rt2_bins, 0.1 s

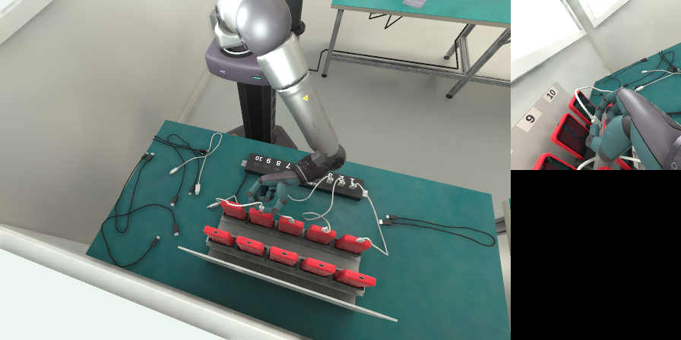R 577 220 165, 94 -14 -32, -15 -99 1, 1, tips 19 35 105, 20 56 108, 6 46 63, -11 43 56, -22 41 51. Base. Camera 738 291 754, -42 -18 -89, -29 96 -6

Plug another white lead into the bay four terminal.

0 128 128 123 132 131 126 254 128 128 128 128 128 128 128 128 128 128 128 128 128 128 128 128 128 128
